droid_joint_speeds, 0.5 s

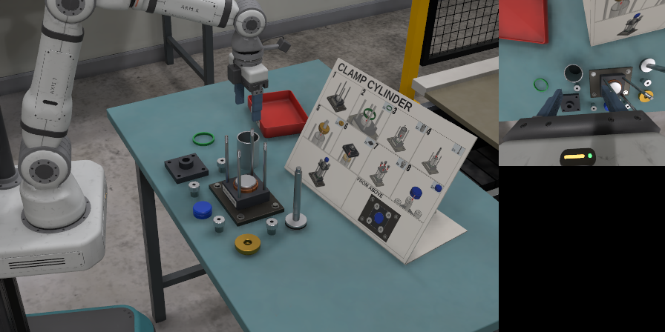R joints -3 11 98 0 72 -16, 534 24 181, 0 0 -100, 32 -95 0, 75. Torso joints 390. Camera 336 -1386 1027, 12 81 -58, 99 -14 0

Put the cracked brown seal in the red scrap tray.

[0.39, -0.05, 0.04, 0.00, 0.01, -0.39, 0.31, 0.000]
